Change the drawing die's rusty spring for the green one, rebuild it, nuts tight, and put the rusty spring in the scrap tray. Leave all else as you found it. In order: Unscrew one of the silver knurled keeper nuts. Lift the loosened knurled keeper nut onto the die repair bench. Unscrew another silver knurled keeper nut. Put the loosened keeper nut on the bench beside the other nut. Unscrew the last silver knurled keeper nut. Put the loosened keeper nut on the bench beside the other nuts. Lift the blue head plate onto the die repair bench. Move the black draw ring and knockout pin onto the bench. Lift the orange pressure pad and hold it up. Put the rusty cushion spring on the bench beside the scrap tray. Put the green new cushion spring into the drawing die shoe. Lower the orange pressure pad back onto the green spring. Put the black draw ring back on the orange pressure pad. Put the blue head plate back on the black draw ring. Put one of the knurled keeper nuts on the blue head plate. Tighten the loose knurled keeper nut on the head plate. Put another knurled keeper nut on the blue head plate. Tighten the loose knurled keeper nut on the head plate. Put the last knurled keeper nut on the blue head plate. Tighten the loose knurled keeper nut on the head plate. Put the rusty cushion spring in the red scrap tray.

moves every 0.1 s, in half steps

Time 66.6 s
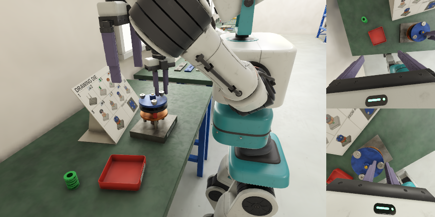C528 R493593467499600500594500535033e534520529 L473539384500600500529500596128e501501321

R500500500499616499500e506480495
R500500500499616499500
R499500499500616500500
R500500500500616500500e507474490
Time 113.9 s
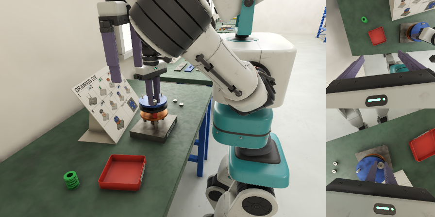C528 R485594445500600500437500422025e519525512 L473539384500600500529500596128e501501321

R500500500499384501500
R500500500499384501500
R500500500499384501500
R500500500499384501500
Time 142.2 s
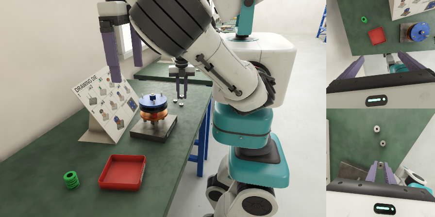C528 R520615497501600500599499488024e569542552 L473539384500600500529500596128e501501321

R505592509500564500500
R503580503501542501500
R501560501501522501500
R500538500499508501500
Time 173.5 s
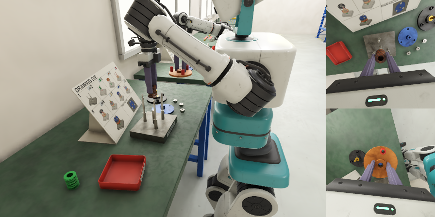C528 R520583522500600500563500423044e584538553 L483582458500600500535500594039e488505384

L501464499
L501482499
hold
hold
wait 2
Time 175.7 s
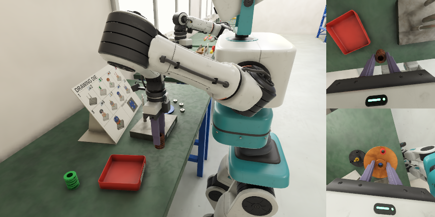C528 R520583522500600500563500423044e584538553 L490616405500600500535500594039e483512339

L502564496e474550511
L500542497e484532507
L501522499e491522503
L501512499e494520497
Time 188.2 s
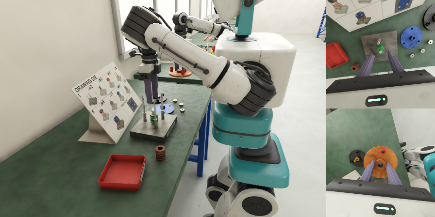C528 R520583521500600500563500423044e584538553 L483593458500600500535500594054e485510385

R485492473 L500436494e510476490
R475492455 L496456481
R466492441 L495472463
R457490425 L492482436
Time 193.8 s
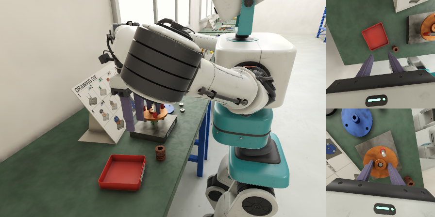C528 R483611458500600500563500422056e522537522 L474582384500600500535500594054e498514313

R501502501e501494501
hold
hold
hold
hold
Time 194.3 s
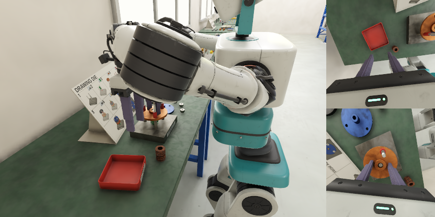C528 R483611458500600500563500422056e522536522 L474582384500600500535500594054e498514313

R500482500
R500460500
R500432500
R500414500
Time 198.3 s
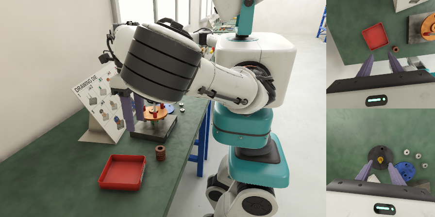C528 R483613544500600500564500423060e558544549 L474582384500600500535500594054e498514313

R499530501
R499550501
R500560500
R500558500
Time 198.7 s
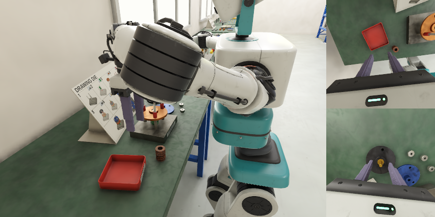C528 R483625544500600500564500423060e557547549 L474582384500600500535500594054e498514313

R500548500
R500534500
R500522500500502500460
R500512500500502500460
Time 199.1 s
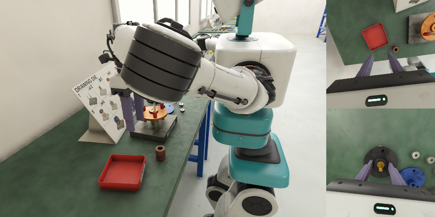C528 R483632544500600500563500422060e556550549 L474582384500600500535500594054e498514313

R500504500500498500460
hold
R500500500500500500460
R500500500500500500490
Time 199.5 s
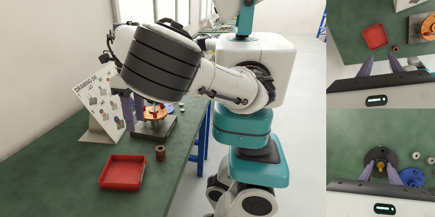C528 R483632544500600500564500423048e556550549 L474582384500600500535500594054e498514313

R500500500500500500490e497492500
R500500500500500500490
hold
hold
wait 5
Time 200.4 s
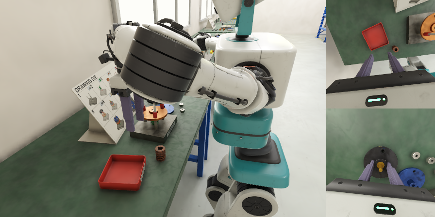C528 R483632544500600500564500423048e556549549 L474582384500600500535500594054e498514313

R500482500
R500460500
R496426496
R496398487
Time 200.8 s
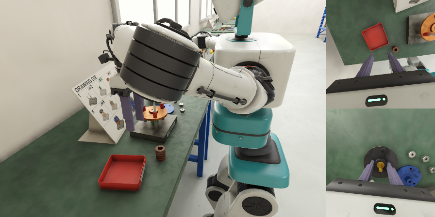C528 R483623543501600499564499423048e557547549 L474582384500600500535500594054e498514313

R499382476
R500384467
R497396450
R498408436 L500500497
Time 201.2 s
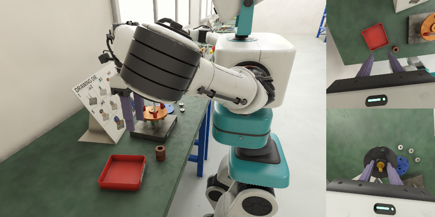C528 R483602535500600500564500423048e557540548 L474582384500600500535500594054e498514313

R500418424
R500426415e479466487
R500440409e474468484
R499450405e468474481
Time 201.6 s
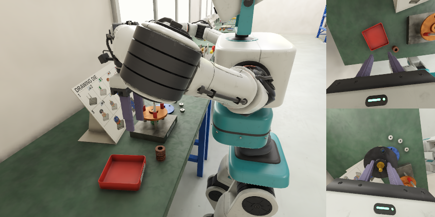C528 R483589516500600500564500423048e552534546 L473582384500600500535500594054e498514313

R499460400500500500500e465476478
R499466397e461476473
R500474395e457478469
R500478395e454480466
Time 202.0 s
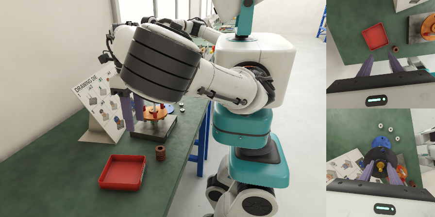C528 R483584494500600500563500423048e543529540 L473582384500600500535500594054e498514313

R500482395e452480460
R499488397e450482456
R499490397e451482450
R500490401e454482448
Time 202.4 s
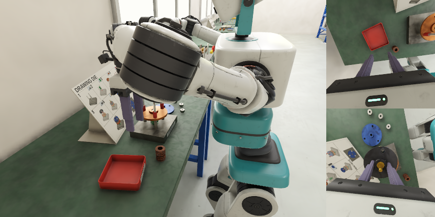C528 R483583471500600500564500423048e532526530 L473582384500600500535500594054e498514313

R501490417e462486454
R501490436e471492464
R500490459e482492475
R499492479e492492486
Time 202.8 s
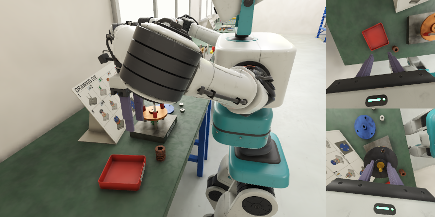C528 R483583459500600500564500423048e525524521 L473582384500600500535500594054e498514313

R500490492e499494496
R501490499e501496499
Re503494500
hold
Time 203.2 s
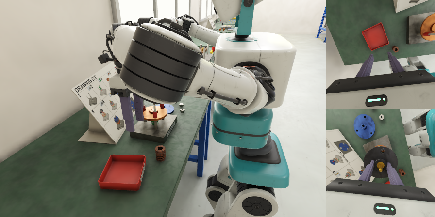C528 R483583458500600500564500423048e525523520 L473582384500600500535500594054e498514313

hold
R500498500
R501506499
R501508499
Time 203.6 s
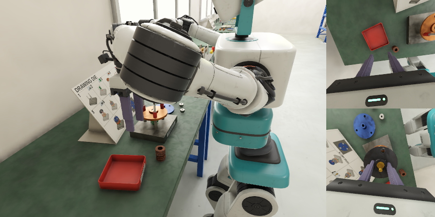C528 R483585458500600500564500423048e524524520 L473582384500600500535500594054e498514313

R501506499
R501504499
R503504500
hold
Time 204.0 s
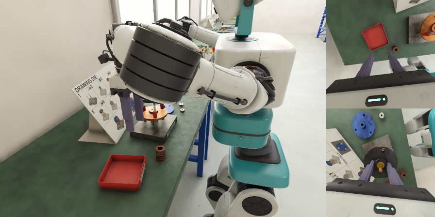C528 R483588458500600500564500423048e524526521 L473582384500600500535500594054e498514313

R500492500
hold
hold
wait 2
R504490499
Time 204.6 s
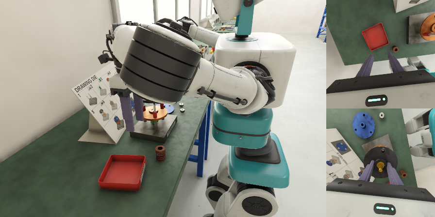C528 R483588458500600500564500423048e524526521 L473582384500600500535500594054e498514313

hold
hold
hold
R500502500
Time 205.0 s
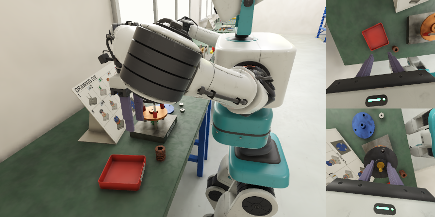C528 R483588458500600500564500423048e524526521 L473582384500600500535500594054e498514313

R501514499
R501528499
R501532499
R501528499
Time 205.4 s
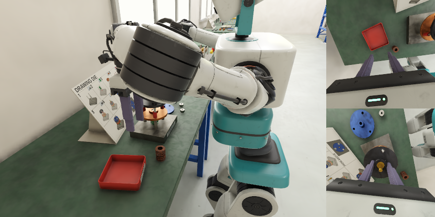C528 R483595458500600500563500423048e523529521 L473582384500600500535500594054e498514313

R501516499
R501506499
R501500499
R500498500
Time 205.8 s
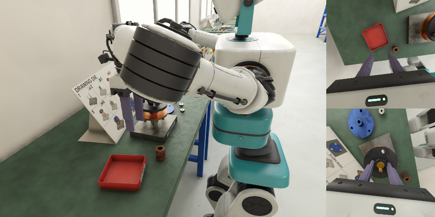C528 R483600458500600500564500423048e523531522 L473582384500600500535500594054e498514313

R500506500500500500512
hold
hold
R503502500
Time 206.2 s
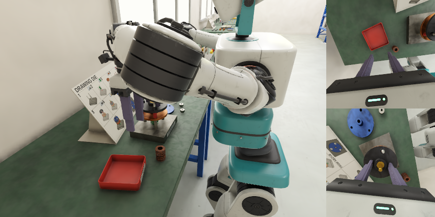C528 R483600458500600500564500423060e523532522 L474582384500600500535500594054e498514313

hold
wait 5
R499502501
hold
hold
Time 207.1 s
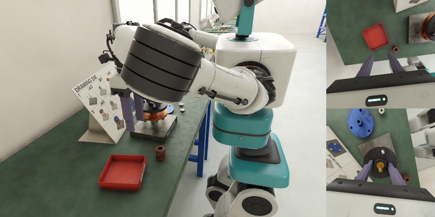C528 R483601458500600500564500423060e523532522 L474582384500600500535500594054e498514313

R499482501
R499462501
R500438500
R503426500
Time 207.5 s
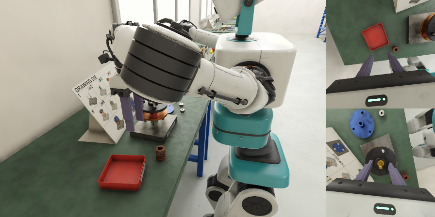C528 R483593458500600500564500423060e524528521 L474582384500600500535500594054e498514313

R503436506
R504452519
R511468550
R519478578500500500482e548496551
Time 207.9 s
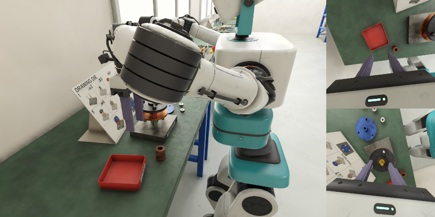C528 R484582464500600500564500423060e528524524 L474582384500600500535500594054e498514313

R521488595e562498560
R522496603e565510560
R524506604e565522557
R521520601e564524550
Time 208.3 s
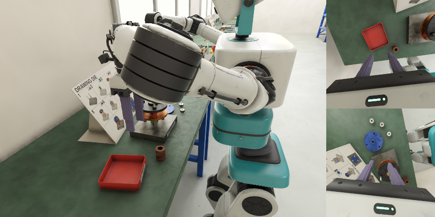C528 R489580485499600499564500423043e542526538 L474582384500600500535500594054e498514313

R520544588
R517568574
R512586557
R509596541
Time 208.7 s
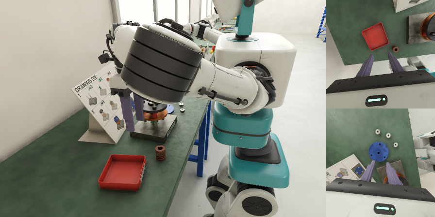C528 R492594502500600499564500423042e553535546 L474582384500600500535500594054e498514313

R505602526
R504600516
R501584507
R500564503
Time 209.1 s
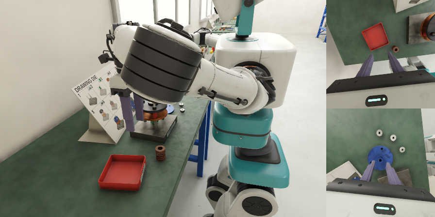C528 R493615506500600500564500423042e555543548 L474582384500600500535500594054e498514313

R499540501
R500520500
R500508500
Re499490499
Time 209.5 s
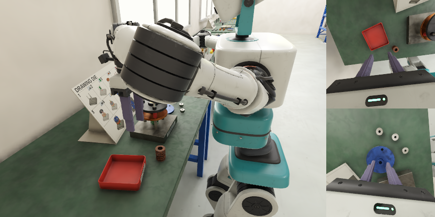C528 R493621506500600500564500423042e555546548 L474582384500600500535500594054e498514313

hold
hold
R500512500
R500528500
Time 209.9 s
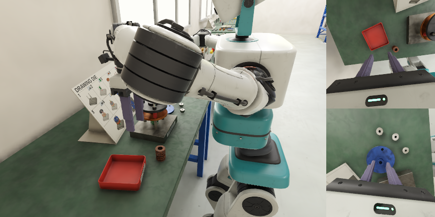C528 R493622506500600500564500423042e555545548 L474582384500600500535500594054e498514313

R500538500
R499540499
R500532500500502500500
R500522500500502500460
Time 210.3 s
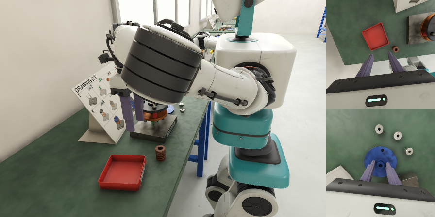C528 R493630506500600500563500422042e554548548 L474582384500600500535500594054e498514313

R499510501501500501460
R500504500500498500460
R501500499500498500460
R500500500
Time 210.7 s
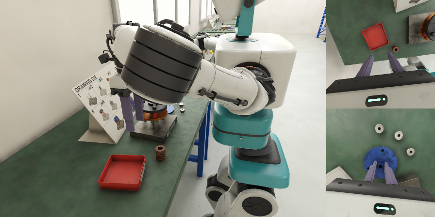C528 R493632506500600500563500423028e554549548 L474582384500600500535500594054e498514313

hold
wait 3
R500484500
R500462500
R496428498
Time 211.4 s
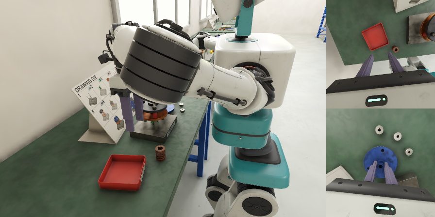C528 R493627507501600500564500423028e554548548 L473582384500600500535500594054e498514313

R496398496
R497388491
R496388490
R496390484
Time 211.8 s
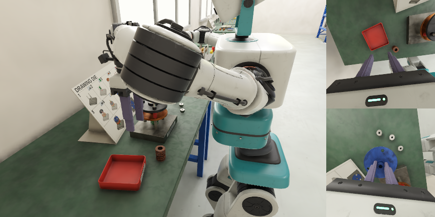C528 R493608505500600500564500423028e554540548 L473582384500600500535500594054e498514313

R495392477e486454488
R493398466e479452484
R489406453e465456475
R485428434e457460469
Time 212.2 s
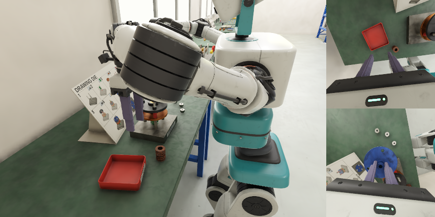C528 R491585496500600500564500423028e549531544 L474582384500600500535500594054e498514313

R481450419e447466462
R480474406e441474454
R478488400e438480449
R479494399e439484444
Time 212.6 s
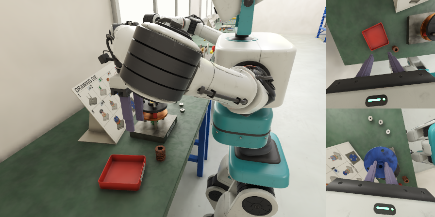C528 R486581476500600501563500423028e536525533 L473582384500600500535500594054e498514313

R480492403e445484442
R484492422499500501500e458486449
R488492443e471492464
R493494466e482494475
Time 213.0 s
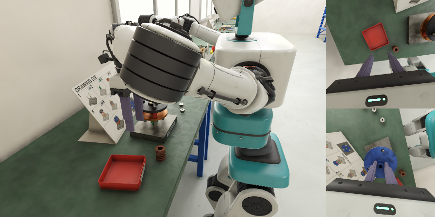C528 R483581461500600500563500423028e526523522 L473582384500600500535500594054e498514313

R496494481e491496487
R499494493e497496494
Re501496499
hold
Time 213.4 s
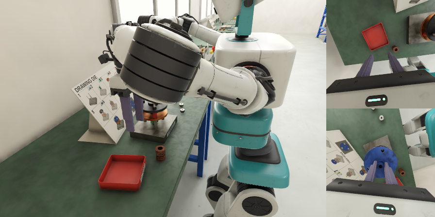C528 R483581458500600500563500423028e525523520 L473582384500600500535500594054e498514313

hold
R500500500
R501508499
R501510499
R500508500
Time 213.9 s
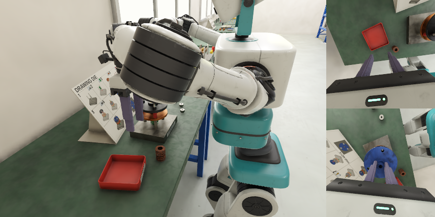C528 R483584458500600500564500423028e525524520 L473582384500600500535500594054e498514313

R500508500
R503508500
R503508500
R500506500
